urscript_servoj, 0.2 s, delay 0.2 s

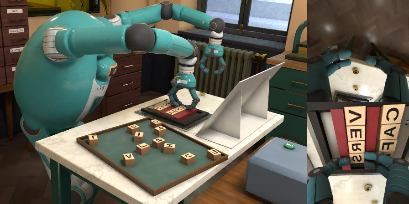R joints 119 43 -93 94 -79 75 97, 496 -30 29, 0 0 -100, -92 39 0, 28, tips 0 -25 130, 12 21 130, -12 21 131. L joints 115 79 -95 84 -74 81 19, 557 366 80, -1 0 -100, 99 -13 -1, 28, tips 0 23 130, 12 -22 131, -12 -22 131. Torso joints 416. Base. Camera 705 -1323 523, -23 91 -34, 96 27 6
servoj([2.0796, 0.7475, -1.6185, 1.6375, -1.3753, 1.3074, 1.6864]) # right
rq_move(198) # right
set_thumb([0.000, -0.025, 0.130]) # right
set_index([0.012, 0.021, 0.130]) # right
set_middle([-0.012, 0.021, 0.131]) # right
servoj([2.0125, 1.3848, -1.6639, 1.4607, -1.2868, 1.4208, 0.3320]) # left
rq_move(198) # left
set_thumb([0.000, 0.023, 0.130]) # left
set_index([0.012, -0.022, 0.131]) # left
set_middle([-0.012, -0.022, 0.131]) # left
set_torso([0.416])
set_base([0.000, 0.000, 0.0000])

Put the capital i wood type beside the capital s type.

servoj([2.1200, 0.7807, -1.5903, 1.6529, -1.3349, 1.3524, 1.6860]) # right
rq_move(177) # right
set_thumb([0.000, -0.029, 0.129]) # right
set_index([0.012, 0.027, 0.130]) # right
set_middle([-0.012, 0.027, 0.131]) # right
set_thumb([0.000, 0.024, 0.130]) # left
